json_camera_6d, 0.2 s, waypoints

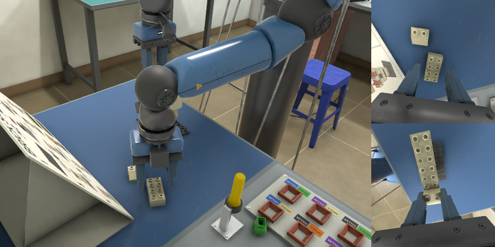R -81 -141 824, -7 81 59, -82 29 -50, 31. L -63 119 664, -6 80 59, 97 -8 22, 52. Base. Camera 539, 7 -80 -59
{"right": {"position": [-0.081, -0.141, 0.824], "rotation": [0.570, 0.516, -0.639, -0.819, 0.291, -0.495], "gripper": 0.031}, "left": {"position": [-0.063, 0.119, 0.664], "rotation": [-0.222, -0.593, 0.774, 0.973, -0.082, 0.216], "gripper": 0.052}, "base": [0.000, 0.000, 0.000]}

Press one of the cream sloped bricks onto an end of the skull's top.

{"right": {"position": [-0.082, -0.139, 0.825], "rotation": [0.578, 0.513, -0.634, -0.813, 0.300, -0.498], "gripper": 0.042}, "left": {"position": [-0.063, 0.130, 0.670], "rotation": [-0.223, -0.593, 0.774, 0.973, -0.085, 0.216], "gripper": 0.042}, "base": [0.000, 0.000, 0.000]}
